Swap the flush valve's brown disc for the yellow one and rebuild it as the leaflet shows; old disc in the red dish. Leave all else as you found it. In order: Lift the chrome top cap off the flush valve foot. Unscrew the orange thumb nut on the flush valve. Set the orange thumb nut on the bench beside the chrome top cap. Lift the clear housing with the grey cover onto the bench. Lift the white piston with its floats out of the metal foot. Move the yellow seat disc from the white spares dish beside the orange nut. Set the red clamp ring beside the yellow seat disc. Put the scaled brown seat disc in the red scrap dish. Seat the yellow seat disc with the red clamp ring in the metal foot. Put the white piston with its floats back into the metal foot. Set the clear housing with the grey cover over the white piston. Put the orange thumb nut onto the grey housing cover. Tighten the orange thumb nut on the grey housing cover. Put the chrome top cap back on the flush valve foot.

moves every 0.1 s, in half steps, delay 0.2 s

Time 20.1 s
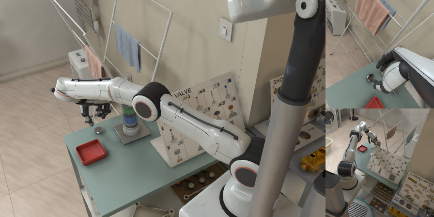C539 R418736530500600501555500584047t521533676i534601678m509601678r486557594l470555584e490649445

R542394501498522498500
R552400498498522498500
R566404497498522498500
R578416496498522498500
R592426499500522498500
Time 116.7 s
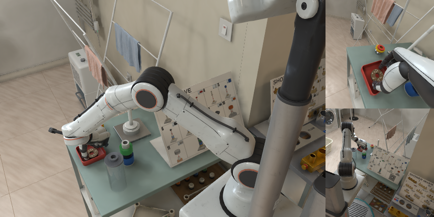C539 R415754493486599507533498594034t521529677i521605678m509564590r486560580l469559573e492625427

Rm500499510r500498506l502497508
Rm500500507l502497505
Rm500500505r500500503l501498504
Rr500500503l500500503
Ri500499500
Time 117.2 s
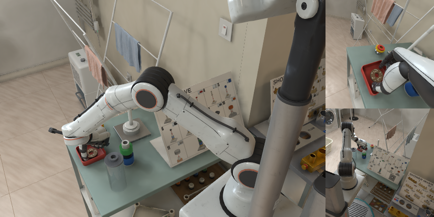C539 R415754493486599507533498594038t521526677i521608678m509562603r486557588l470556581e492625427

Rm500500501r499500503l500500502
R504494500r499500503
R504480500r500500503
R502462500t500498500i500502500l501500500
R504448506500506504500t500497500i500503500
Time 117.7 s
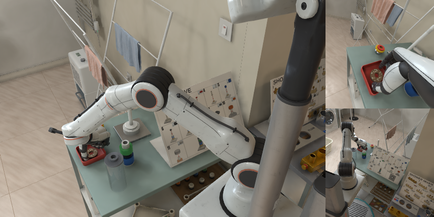C539 R415754493486599507533498594038t521526677i521607678m509561605r486557593l469556585e492625427

R505440514503514510500
R508448533505518514500
R510460553507522518500
R511476571509526519500
R510486580511528519500
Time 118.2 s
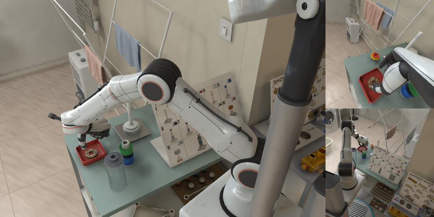C539 R416740499479597512543498590042t521523677i521610678m509562605r486557594l470556585e497619426

R510498578513528517500
R509502574513526517500
R508504558511520513500
R507502542509514509500
R503500520506508506500
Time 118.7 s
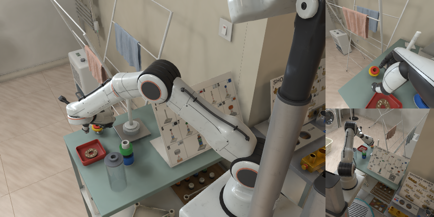C539 R417738520468590528564499577042t521523677i521610678m509562605r486557594l470556585e496624433

R502498506
hold
hold
hold
R503504516
R506510532
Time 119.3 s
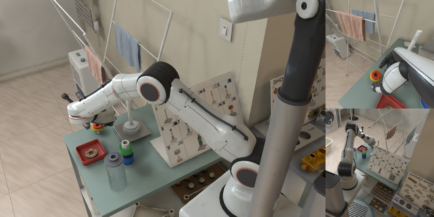C539 R418739525467588533568498573042t521523677i521610678m509562605r486557594l470556585e495626435

R506528530
R503538514
R502536502
R502524500
R504516500
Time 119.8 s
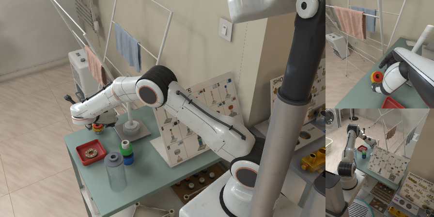C539 R418746530467589532568498573042t521523677i521610678m509562605r486557594l470556585e494632439

R502512500
R502506500
hold
hold
Rt500507500i500494500
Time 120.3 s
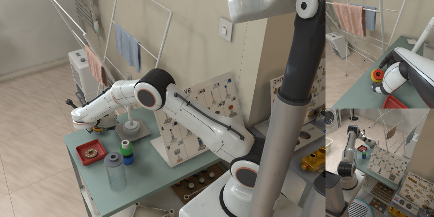C539 R418750530467588533568498574042t521523677i521610678m509562605r486557594l470556585e493635439

hold
Rt500506500i500494500
Rt500505500i500494500
Rt500505500i500494500
Rt501500500i500498500
Rt501506499i501493499m500500498r500500498l500500498
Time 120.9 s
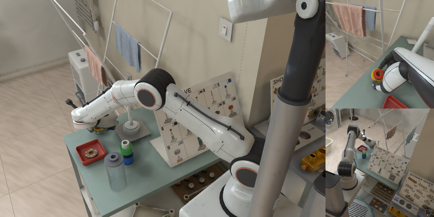C539 R418750530467588533568498574031t521530677i521603679m509562605r486557594l470556585e493635439

Rt501512497i501487497m500499495r500500496l500500496
Rt501517496i502483496r500500496l501500496
Rm500500495r500500496l501501496
R504498500t501517497i502483497m500500495r500500496l501501496
Rr500500496
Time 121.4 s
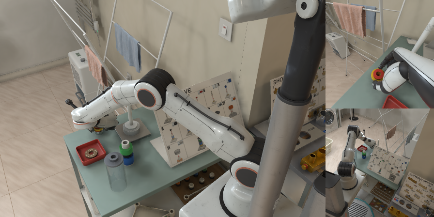C539 R418750530467588533568498574029t521531676i521601678m509561601r486557590l470556581e493635439

R502498500m500500496r500501496l500501497
Rm500500496r499501496l500501497
hold
Rm500501496r499501496l500501497
hold
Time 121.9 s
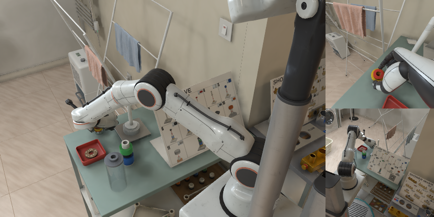C539 R418750530467588533568498574029t521531676i521601678m509561594r486558583l470558575e493635439

hold
R504478498500504500500t502524495i503477494m500502498r500502499l500501499
R504454498500508500500t502526494i503475493
R502428498500514500500i503474493r500502499
R504410498500522500500t502527494
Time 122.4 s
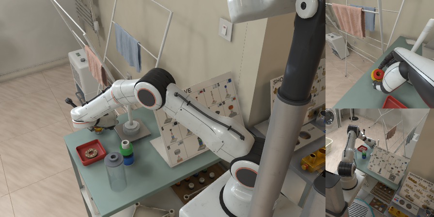C539 R418747530467588534569498572029t521532676i522601678m509563589r486560580l469559573e493634439

R504396496500526500500
R508390495500528500500
R514388495500530500500
R520388495500530500500
R528390492500530500500
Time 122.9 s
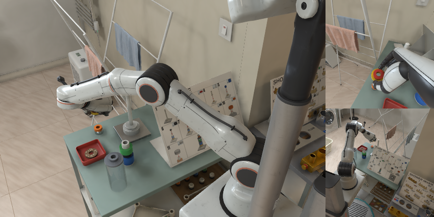C539 R420721529475588540583498555029t521532676i521600678m509564589r486561580l469560572e495628436

R537396491500530500500
R551402490502530500500
R565412487502532498500
R583436482500532498500
R599460479500532498500
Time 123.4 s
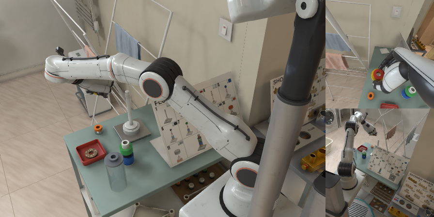C539 R430693527487588546595499530029t521532676i521600678m509564589r486561580l469560572e497623434

R605490481500530498500
R597512481500528498500
R579522484500524498500
R559522488500518498500
R534512494500510498500
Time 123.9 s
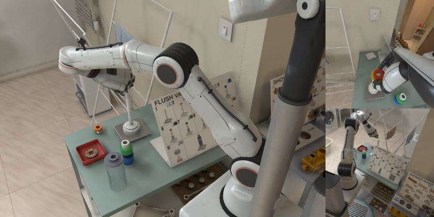C539 R455688521499587549600499505029t521532676i521600678m509564589r486561580l469560572e508610432

hold
hold
R504498500498502498500
R504498500
hold
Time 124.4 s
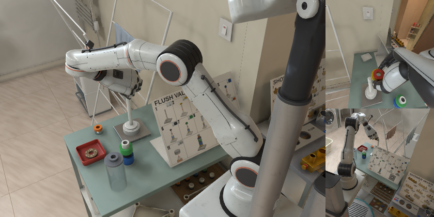C539 R461690520502587549600498499029t521532676i521600678m509564589r486561580l469560572e510608432

hold
R495500520498500498500
R489504541494500496500
R489516547490500497500
R493524539490500499500
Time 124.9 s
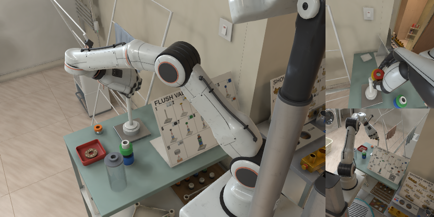C539 R460690523504588547600497498029t520532676i521600678m509564589r486561580l469560572e509610433

R497520520
R500516506
R502512498
R502512498
R502512500500500500500
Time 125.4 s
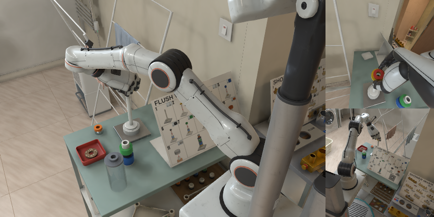C539 R458696529505591542600495498029t520532676i521600678m509564589r486561580l469560572e504619440

R502514500
R504520500
R504522500
R504534500t504527494
R504552500
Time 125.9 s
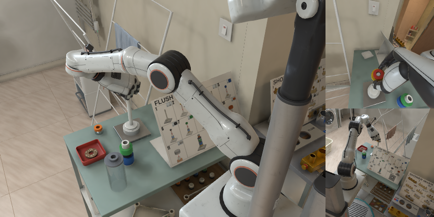C539 R458701529506591542600495498030t520531676i521600678m509564589r486561580l469560572e503621441

R504566500
R504574500
R504576500
R504576500
R504576502
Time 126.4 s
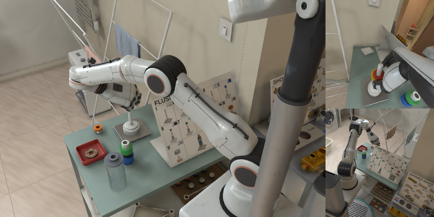C539 R458717529506591542600495498030t521531677i521600678m509564589r486561580l469560572e500625442

R504574502
R504574500
R504568500
R504552502
R504534502
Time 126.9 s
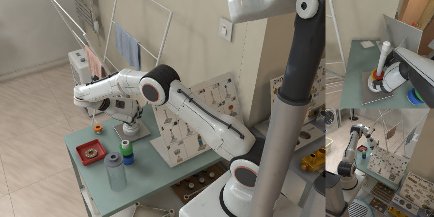C539 R458738529506591542600494498030t521531677i521600678m509564589r486561580l469560572e496635445

R504520502
R504512500
R504506500500500500500
hold
R504504502
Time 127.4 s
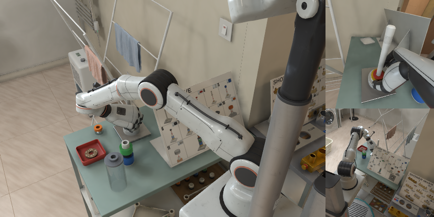C539 R458745529505590542600495498030t522531677i521600678m509564589r486561580l469560572e495639446

hold
Rt501520496i503481496
Rt500507499i501494499
Rt500499500i500501500
Rt500499500i500501500
Rt500498500i500501500
Rt500498500i500502500
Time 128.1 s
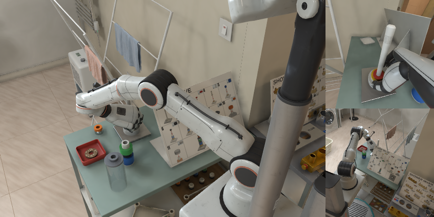C539 R458745529505590542600495498032t522530677i521602678m509564589r486561580l469560572e495640446

Rt500495500i500505500m500499503r500499502l500499502
Rt499495500m500499508r500496505l500500504
Rm500497510r500497509l500498505
Rm500499510r500500506l502497508
Rt499501500m500500508r500500504
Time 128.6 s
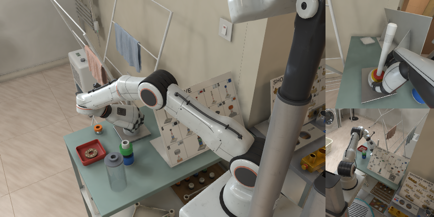C539 R458746529506591542600495498039t522524677i521607678m509563594r486558583l468559575e495640447

Rr500499504l501498504
Rm500500503r500498504l500500503
Rt500501500r500500503l500500502
Rr500501502
R502496500
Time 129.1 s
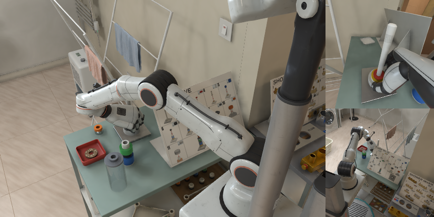C539 R458746529506591542600495498039t521525677i521607678m509561605r486556592l469556584e494640447

R502488500r500500501
R502480498
R504476494
R503480490
R501488492
hold
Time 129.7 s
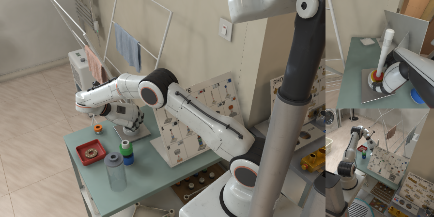C539 R458743529506591542600495498038t521525677i521607678m509561605r486557594l470556584e495638446

hold
hold
hold
Rt500496501i501506501m499500506
Rt500484502i501519502m498503527
Rt500471501i509532501m497531559
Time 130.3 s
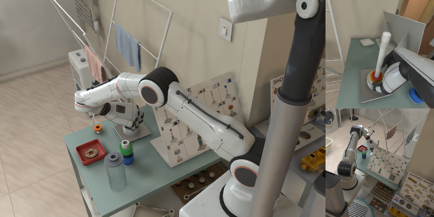C539 R458742528506591542600495498038t521525677i521608678m509561605r486557594l470556584e495637445

Rt501468498i510530498m498577562
Rt501476497i506516498m501573540
Rt500487498i505508498m503551512
Rm503522500
Rm501510499
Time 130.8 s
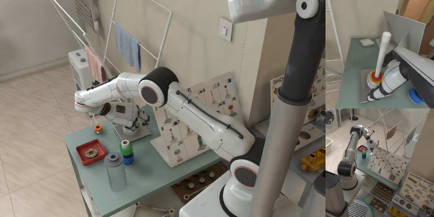C539 R458742528506591542600495498131t522487676i530644678m507635678r486557594l470556584e495637445

R504494500t500504501i501496501m500498499
R504476500498498502500t500509501i500489501m500489500
R502454500496496502500t500514501i500487500m500488500
R504428498492494501500t500513500i500489499m500488500
R504412494490492501500t500511500i500490500m500488500
